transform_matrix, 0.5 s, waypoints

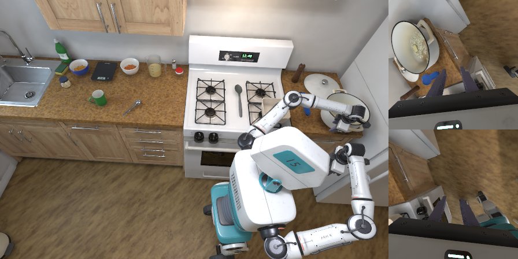R 431 86 1139, 4 8 -100, -55 -83 -9, 43. L 611 352 1133, 21 31 -93, -52 -77 -37, 44. Base. Camera -309 -314 2216, 8 55 -83, 99 -10 2
right matrix: 0.831 -0.554 0.042 0.431 -0.556 -0.828 0.076 0.086 -0.007 -0.087 -0.996 1.139; gripper: 0.043
left matrix: 0.827 -0.523 0.208 0.611 -0.563 -0.767 0.307 0.352 -0.001 -0.371 -0.929 1.133; gripper: 0.044
base: 0.000 0.000 0.000

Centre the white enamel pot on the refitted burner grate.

right matrix: 0.831 -0.554 0.043 0.431 -0.556 -0.828 0.076 0.087 -0.007 -0.087 -0.996 1.139
left matrix: 0.827 -0.523 0.208 0.611 -0.562 -0.767 0.308 0.352 -0.002 -0.371 -0.928 1.133
base: 0.160 0.011 0.147
